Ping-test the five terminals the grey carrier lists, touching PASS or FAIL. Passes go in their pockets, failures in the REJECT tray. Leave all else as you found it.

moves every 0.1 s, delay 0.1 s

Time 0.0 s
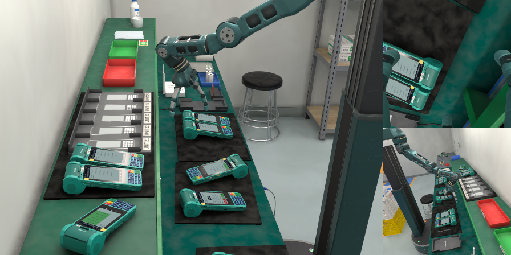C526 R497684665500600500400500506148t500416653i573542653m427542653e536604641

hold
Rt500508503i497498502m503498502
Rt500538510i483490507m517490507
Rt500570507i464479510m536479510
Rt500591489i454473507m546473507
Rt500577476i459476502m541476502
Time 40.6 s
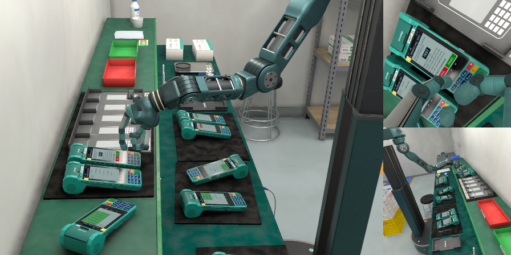C526 R456664546453588495588547510009t500500653i517510613m483510613e555621586

R489507510
R486508512
R487507510
R492507506
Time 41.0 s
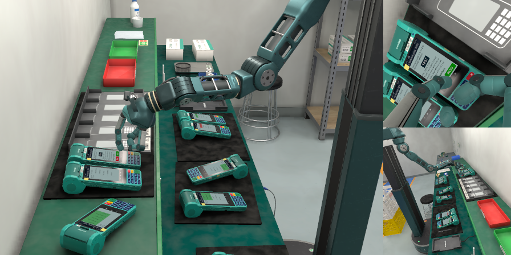C526 R452666549453588495588547510009t500500653i517510613m483510613e552620586

R497507502
R499506500
R499506500
hold
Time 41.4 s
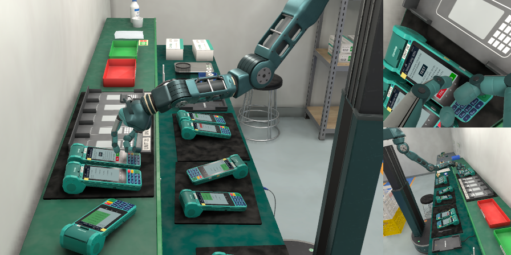C526 R450669551453588495588547510009t500500653i517510613m483510613e550619587

R500503500
hold
hold
hold
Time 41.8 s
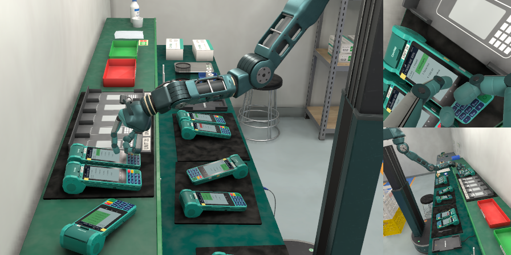C526 R450669551452588494587548510010t500500653i517510613m483510613e550618586

hold
R502496501500501500500
R502490502498503499500
R500484503491508499500
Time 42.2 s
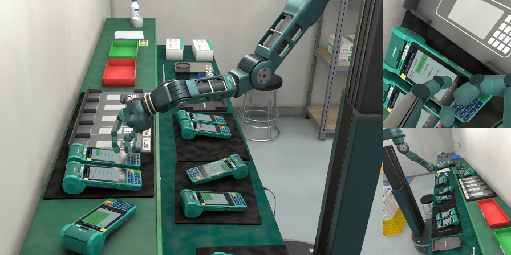C526 R450667551453588494588548507009t500500653i517510613m483510613e551619587

R497482505484514499500
R496481507480518499500
R496480508478519499500
R497480508478519499500
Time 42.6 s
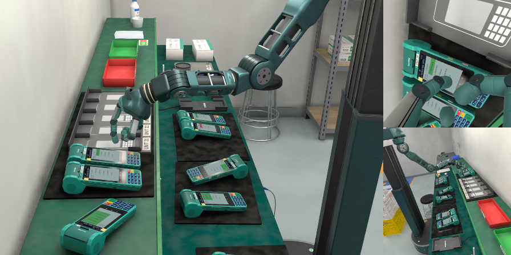C526 R449660553452586484587545479009t500500653i517510613m483510613e551620588

R497481507478519499500
R497484506481516500500
R498488504486513500500
R499493502493507500500
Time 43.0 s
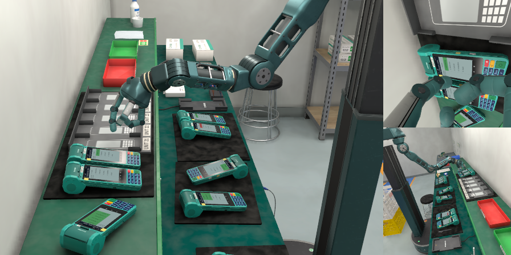C526 R448652555446579471577531444009t500500653i517510613m483510613e551621590

R499497500498502500500
R500500500
hold
R500500500500500500500 B500500499
B496500490
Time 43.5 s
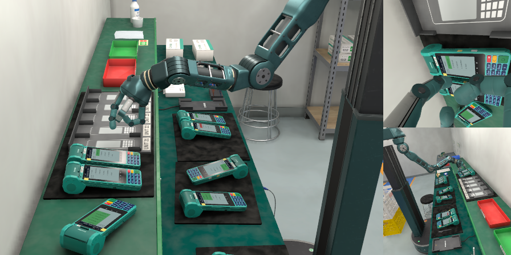C526 R447652556446579470575530442009t500500653i517510613m483510613e551621590

B489500474
R501499501 B482501456
R503498502 B477501443
R503498503 B473502436
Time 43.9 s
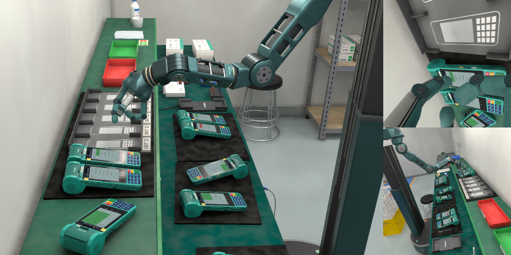C526 R448652575443579477568530433009t500500653i517510613m483510613e556620597

B472502434
B474501438
B478501449
B484501462
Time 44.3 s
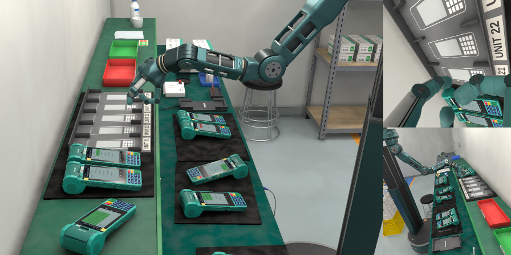C526 R456651604439578487555530422009t500500653i517510613m483510613e565621607

R498501499 B492500479
R498501499 B502500490
R498501499 B514500482
R497502501 B526499464
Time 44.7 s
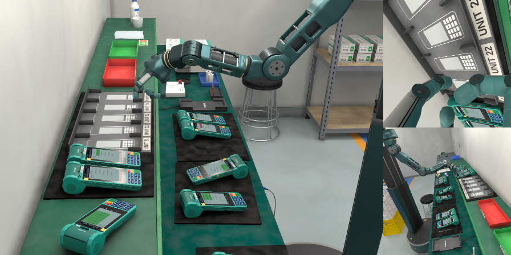C526 R457651614439578491551530419009t500500653i517510613m483510613e565621611

B535499447
R497503505 B541498438
B543498435
B541498440
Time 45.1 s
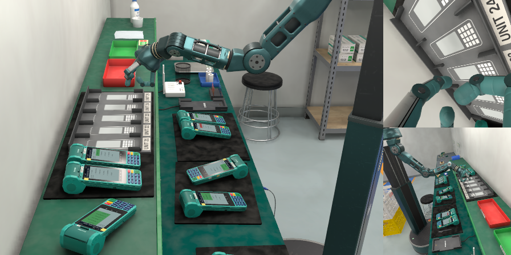C526 R445652653438579501536530412009t500500653i517510613m483510613e553621631

B533499452
B522499467
R502497496 B509500485
R502497495
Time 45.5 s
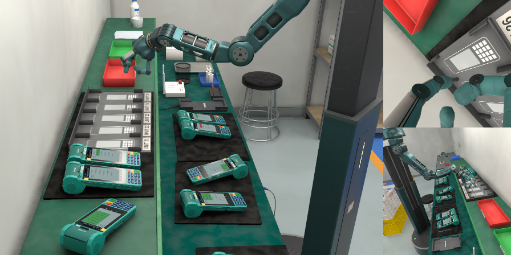C526 R441652678439579507527529408009t500500653i517510613m483510613e546621644

hold
hold
hold
hold
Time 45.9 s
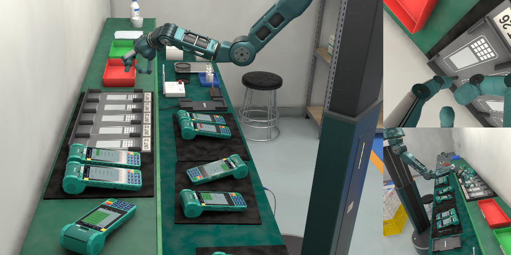C526 R442651675439579508527530409009t500500653i517510613m483510613e546621644

hold
hold
hold
R505494503495506501500
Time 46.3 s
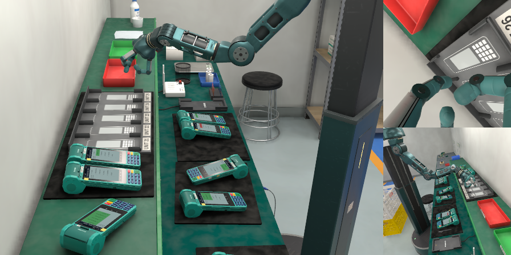C526 R442652676439579507527530408009t500500653i517510613m483510613e546621644

R510490509489512503500
R515488514483518504500
R521488515479522504500
R525489514478524504500
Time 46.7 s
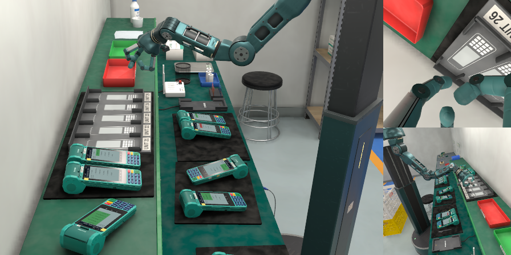C526 R448647681436577505503509400009t500500653i517510613m483510613e547621646

R529492512477524504500
R532498511477524504500
R534503510477525503500
R536508508477525502500
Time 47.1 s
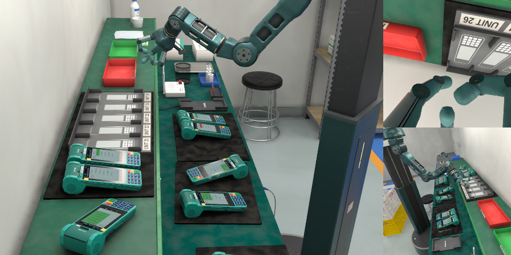C526 R461645686433574503468475409009t500500653i517510613m483510613e552624649

R538512507478525502500
R539516506478525502500
R539519505478525502500
R537523504479525501500
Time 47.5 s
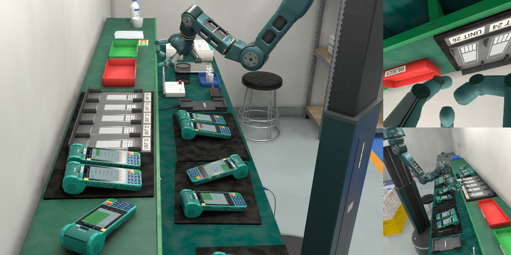C526 R477652688432573504440448439009t500500653i517510613m483510613e561628651

R535526503480526501500
R532529502481527500500
R529530502481528500500
R526531502482529500500
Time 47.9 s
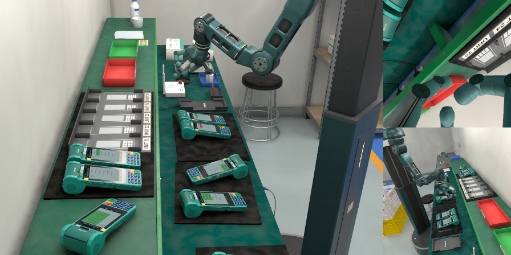C526 R491664690434574510425436484009t500500653i517510613m483510613e570632650

R524531501483529499500
R522530500484529498500
R521530500484529497500
R519529500484529495500
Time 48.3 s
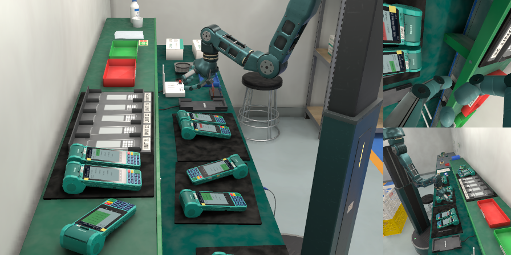C526 R501677690442579518427439532009t500500653i517510613m483510613e575634649

R518529500483529494500
R518528500483528493500
R518527499483528492500
R518525499483527491500
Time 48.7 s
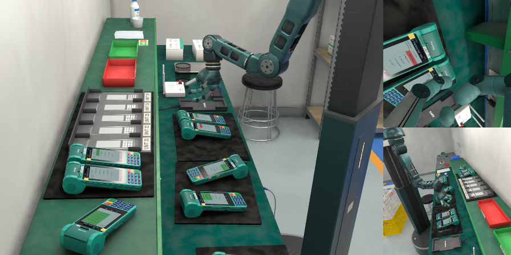C526 R510689690459589518444460573009t500500653i517510613m483510613e575634652

R518525499483527490500
R518525500482527490500
R516525499482525491500
R513523499484522493500
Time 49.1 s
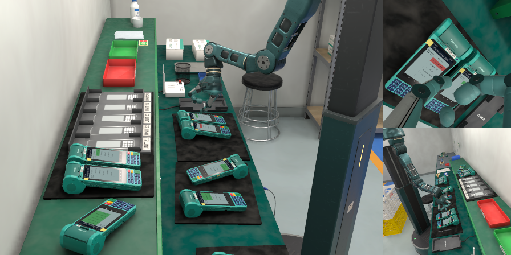C526 R517699689476597508470484594009t500500653i517510613m483510613e574632656

R509519500488518495500
R505511500493511497500
R502504500
hold
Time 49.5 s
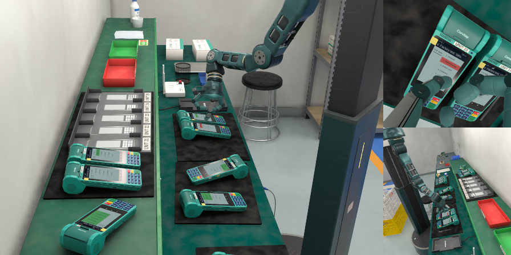C526 R520706689483599498491501600009t500500653i517510613m483510613e572630662

hold
hold
Rt500488504i504502511m496502511
Rt500461508i518511531m482511531
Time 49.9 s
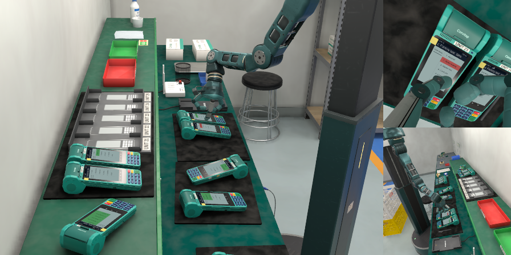C526 R520706689483599498491500600012t500497654i517510616m483510616e572630662

Rt500439505i541524538m459524538
Rt500437497i549528526m451528526
Ri534520509m466520509
Rt500476493i519511499m481511499
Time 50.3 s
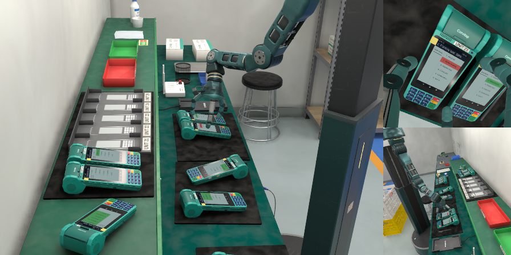C526 R520706689483599498491500600134t500426657i566538654m434538654e572630662

hold
hold
R499501499t500504499i498499500m502499500
R499503499t500511500i492495500m508495500
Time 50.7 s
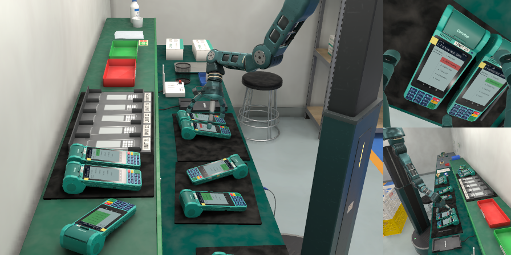C526 R520706689483599498491500600148t500418653i572542653m428542653e572630662

R498503499t500512500i490494500m510494500
R498503500t500504501i498499501m502499501
R498503500t500510502i486492503m514492503
R498503500t500498499i497498499m503498499
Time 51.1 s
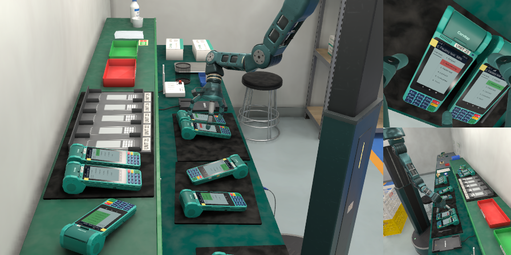C526 R519707688483599498491500600128t500429654i563536654m437536654e571629662

R498503499t500498498i500500498m500500498
R498504499t500498499i502501499m498501499
R499507500t500515501i483490501m517490501
R500511500t500501500i500500499m500500499
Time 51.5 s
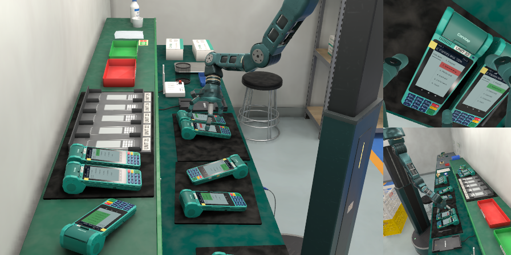C526 R519709688483599498491500600115t500433653i556533654m444533654e570628663

R500513500t500497499i505503499m495503499
R500514500
R500514499i509505499
R499515497500500499500i510506499
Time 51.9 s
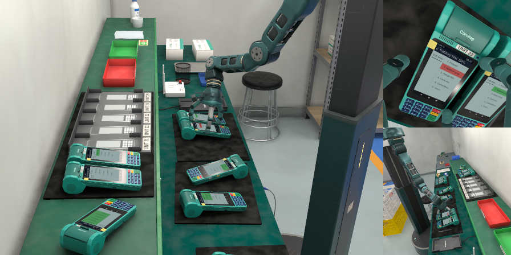C526 R519713689481598499491500600119t500430653i554531653m440535653e569627664

R498516496i511506499
R498517496i511506500
R499517495i512507500
R499516494i512507500
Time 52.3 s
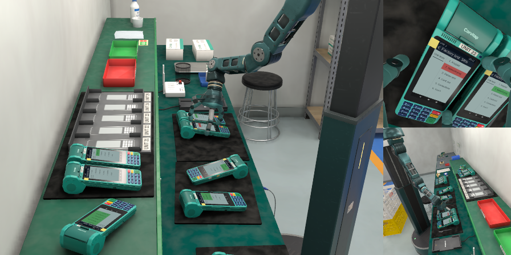C526 R519714689478597502492496600124t500430652i559534651m438536652e570628663

Ri510506501
R495505499i502501501
Ri500500501
Ri498499500
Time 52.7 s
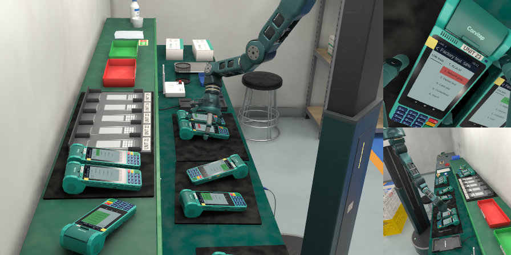C526 R518719688482598499491499600130t500429652i568539652m438536653e566626666

Ri495497500
Ri494497500
R501501499i494497500
R502501498i494497501
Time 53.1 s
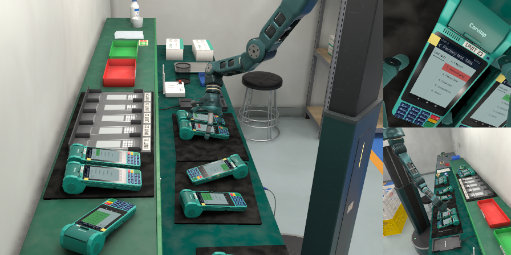C526 R519718688483598499491500600128t500429652i564537652m438536653e566626666

Ri495497501
Ri495497501
Ri494497501
Ri494496501
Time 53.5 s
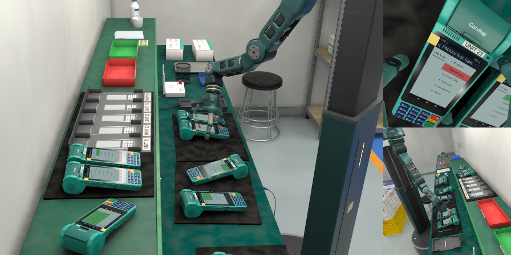C526 R519718687483598499491500600127t500429652i563536652m438536653e567626666

hold
Rt500514501i501500501m505497500
Rt500526502
Rt500526501i492495501m505497500
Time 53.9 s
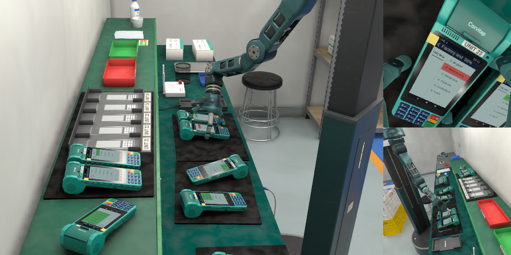C526 R519718687483599498491500600118t500441654i564537652m440535653e567626666

Rt500526499i489494501m507496500
Rt500526499m509495500
Rm511494500
Rt500527498m513493501
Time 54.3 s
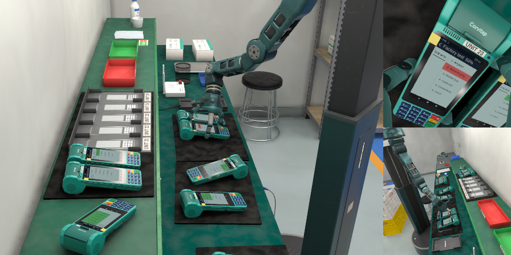C526 R519718687483598498491501600116t500443655i563536652m440534652e567626666

Rm516491501
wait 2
R500495500
R499487500
R499478500
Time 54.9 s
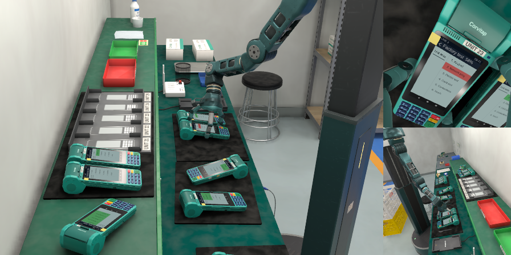C526 R520717687483599498491501600116t500443656i563536652m441534652e568627664

R499471501
R501463505500502501500
R501458511499506501500
R502457524499513501500
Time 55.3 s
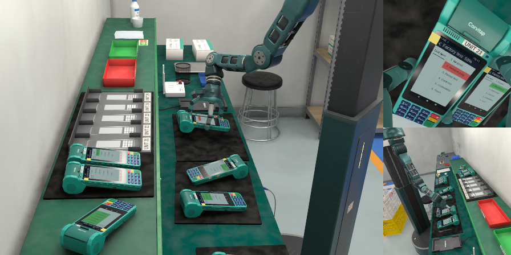C526 R519704688482598499493500600114t500442656i562536652m443533652e573630661

R504457535499519501500
R506459542500524500500
R507461543501525499500
R508462543501525499500
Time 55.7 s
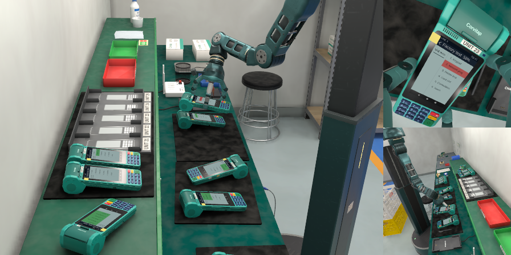C526 R521688701482598502518501598113t500441656i561535652m444532652e574629665

R509463543500525500500
R510463543500526500500
R510462542501526500500
R510461542501525500500
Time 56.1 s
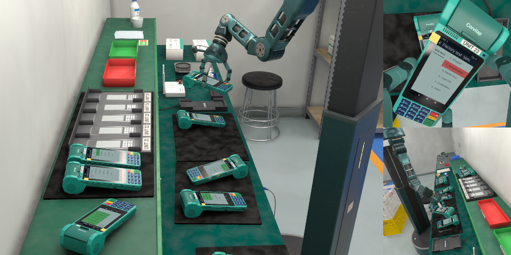C526 R525671722486599509557500582113t500441656i561535652m444532652e575624675

R511461541500525500500
R511461540500525500500
R511462538501525500500
R510467533501522500500
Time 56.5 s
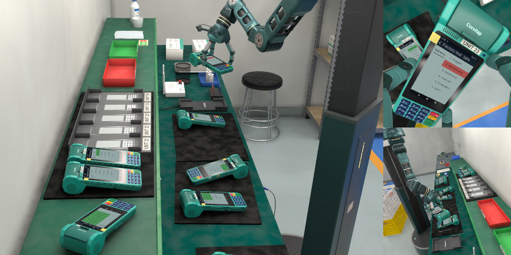C526 R529655740491599514583500556113t500441656i561535652m444532652e575618685

R508473526501517501500
R504484514501509500500
R502493504501503500500
hold
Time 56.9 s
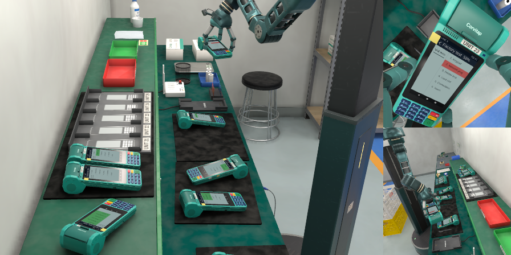C526 R532646749494599516593499537113t500441656i561535652m444532652e575614690

hold
R500499499
hold
R499499500
R498499500
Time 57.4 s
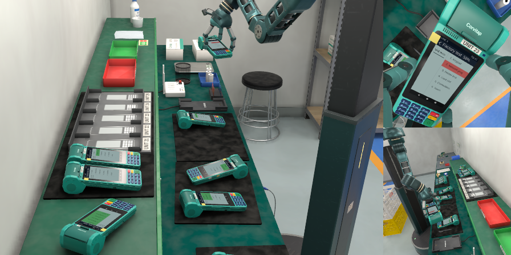C526 R532646749494598516593499537113t500441656i561535652m444532652e575614689

hold
hold
hold
hold
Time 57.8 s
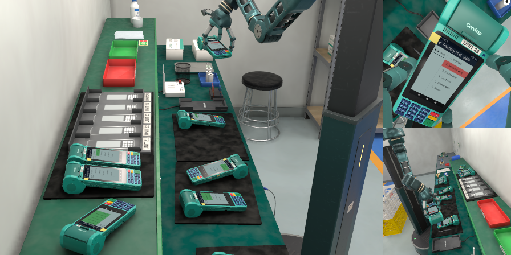C526 R532646749494598516593499537113t500441656i561535652m444532652e575614689

B504500506
B511500518
R498499500 B521501533
B530501546
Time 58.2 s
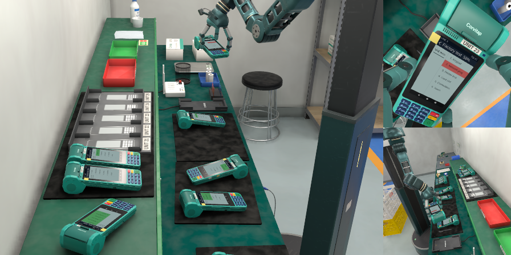C526 R523645747493598516591500542113t500441656i561535652m444532652e568614690

R494501500 B538502557
B543502565
B546503571
B547503573
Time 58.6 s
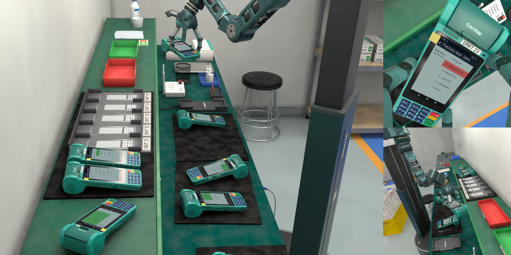C526 R484646738490598514581500558113t500441656i561535652m444532652e541614690

B547503573
B544503568
B539502561
B532502550
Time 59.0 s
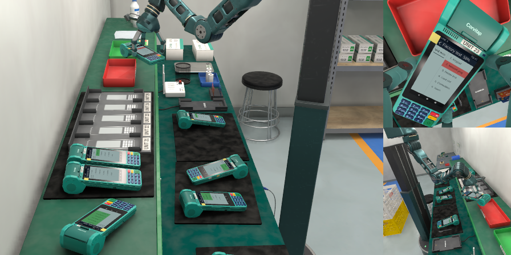C526 R451646721488598512569499573113t500441656i561535652m444532652e519614686

B524501537
B515501523
R505496501 B506501509
hold
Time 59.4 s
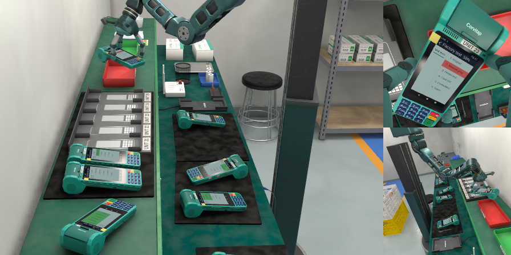C526 R434646710487598511562499579113t500441656i561535652m444532652e502614681

hold
hold
hold
R498499500500501500500 B500500500
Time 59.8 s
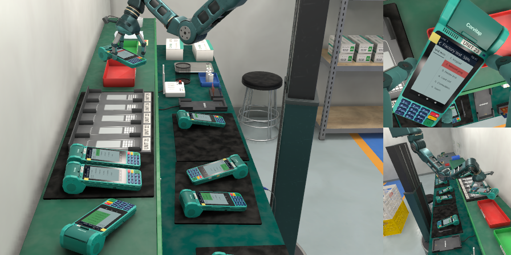C526 R436646711486598511562500579113t500441656i561535652m444532652e503614681

R498500507500507500500
R498500516500513500500
R497500526500520500500
R494501531500525501500
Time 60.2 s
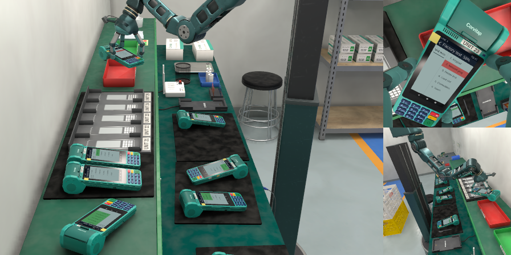C526 R434647717489599513575499566113t500441656i561535652m444532652e502612683

R493502532501526501500
R493503532501527501500
R493505532502527502500
R494509530503525503500
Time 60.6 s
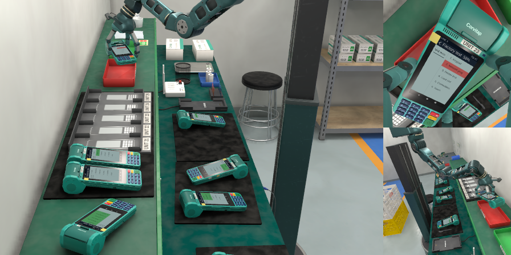C526 R431649731495598517595500532113t500441656i561535652m444532652e500608686

R495519521503520503500
R496526512503514502500
R498519504502507501500
R499506500
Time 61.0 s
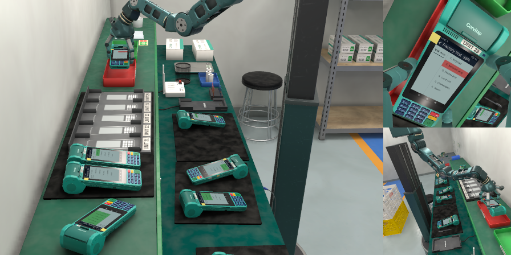C526 R429658738497598521599501511113t500441656i561535652m444532652e500608686

hold
hold
hold
hold
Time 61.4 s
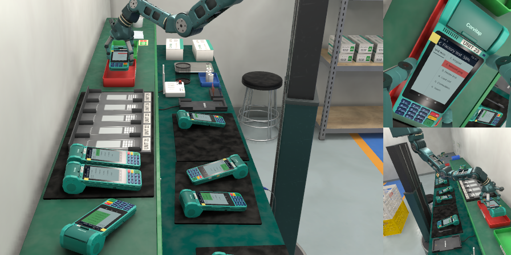C526 R429658738496598521599501511113t500441656i561535652m444532652e500608686

R500498500
hold
R500497500
hold
hold
